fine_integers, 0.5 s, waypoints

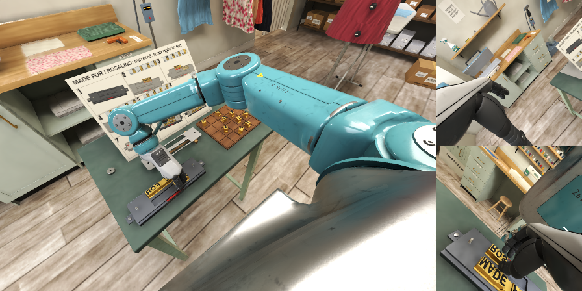R 384 -87 48, -1 0 -100, -99 -14 1, 18, tips 15 30 124, 24 63 126, 6 63 126. L 504 353 420, 0 0 -100, -100 0 0, 96, tips 15 12 123, 21 -106 124, 4 -106 125. Base. Head -38 52. Camera 120 -46 520, 49 -38 -79, -61 -79 0
38441,-8664,4798,23624,-20601,-129,1790,1497,2985,12405,2363,6282,12578,623,6269,12610,50388,35252,41988,22212,-22209,1,9600,1523,1200,12310,2117,-10566,12424,412,-10620,12530,0,0,0,-6602,9061

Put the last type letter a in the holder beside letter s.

40719,-15401,6738,21892,-22480,-199,2703,1495,2601,12408,2365,6724,12478,624,6786,12512,50355,35274,41980,22217,-22207,2,9600,1523,1199,12310,2117,-10566,12424,412,-10620,12530,-6,0,0,-6581,9054
